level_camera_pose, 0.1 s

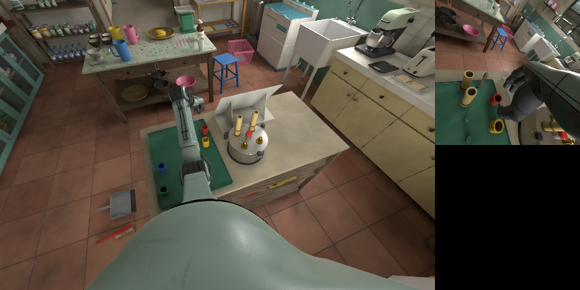R -133 663 694, 0 100 0, 37 0 93, 51, tips 19 21 148, 31 91 150, 8 92 150, -13 49 80. Base. Head -9 54. Camera 1653, 0 81 59, 100 0 0
R467666423500600500537500593051t500500500i500500500m500500500r500500500 B500500500 E500500

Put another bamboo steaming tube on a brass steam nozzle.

R456669426500600500541500591051m500499500
